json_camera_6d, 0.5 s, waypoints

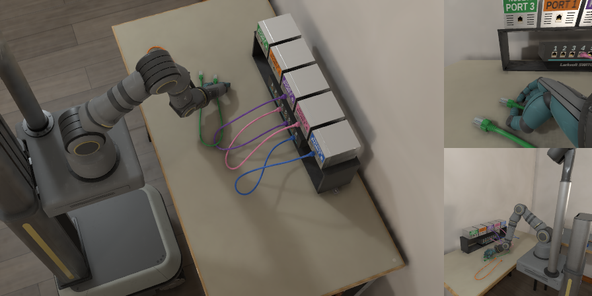R -21 -207 1841, -6 -33 94, 100 -5 5, 7, tips 15 25 90, 15 54 92, 5 36 62. Base. Camera 2351, 2 -45 -89
{"arm": {"position": [-0.021, -0.207, 1.841], "rotation": [-0.034, -0.943, -0.330, 0.997, -0.052, 0.048], "gripper": 0.007, "thumb": [0.015, 0.025, 0.090], "index": [0.015, 0.054, 0.092], "middle": [0.005, 0.036, 0.062]}, "base": [0.000, 0.000, 0.000]}

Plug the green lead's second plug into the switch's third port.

{"arm": {"position": [-0.021, -0.207, 1.842], "rotation": [-0.033, -0.943, -0.330, 0.997, -0.052, 0.048], "gripper": 0.000, "thumb": [0.015, 0.029, 0.090], "index": [0.015, 0.045, 0.092], "middle": [0.005, 0.037, 0.062]}, "base": [0.000, 0.000, 0.000]}
